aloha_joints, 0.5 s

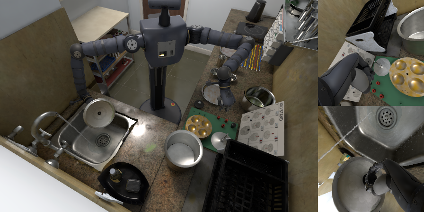R joints 25 93 -103 81 -127 -75 17, 326 -542 121, 78 46 42, 36 21 -91, 31, tips 14 27 124, 24 70 125, 6 74 125, -10 43 56, -22 42 51. L joints 97 50 -97 108 59 -71 69, 585 208 244, 1 0 -100, -100 -9 0, 0, tips 21 -44 80, 17 -47 124, 6 -44 75, -10 -40 66, -22 -39 60. Torso joints 770. Base. Camera 1012 -303 1028, -56 16 -81, 26 96 1
[1.693, 0.876, -1.701, 1.885, 1.032, -1.233, 1.213, 0.00, 0.021, -0.044, 0.080, 0.017, -0.047, 0.124, 0.006, -0.044, 0.075, -0.010, -0.040, 0.066, -0.022, -0.039, 0.060, 0.442, 1.624, -1.802, 1.410, -2.209, -1.302, 0.298, 0.32, 0.014, 0.027, 0.124, 0.024, 0.070, 0.125, 0.006, 0.074, 0.125, -0.010, 0.043, 0.056, -0.022, 0.042, 0.051, 0.770, 0.000, 0.000, 0.000]

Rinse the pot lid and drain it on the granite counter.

[1.693, 0.878, -1.701, 1.886, 1.032, -1.232, 1.213, 0.00, 0.021, -0.044, 0.080, 0.017, -0.048, 0.125, 0.006, -0.044, 0.074, -0.010, -0.040, 0.066, -0.022, -0.039, 0.060, 0.442, 1.625, -1.802, 1.412, -2.208, -1.303, 0.297, 0.16, 0.018, 0.055, 0.114, 0.022, 0.055, 0.121, 0.006, 0.060, 0.121, -0.010, 0.043, 0.056, -0.021, 0.041, 0.051, 0.770, 0.000, 0.000, 0.000]
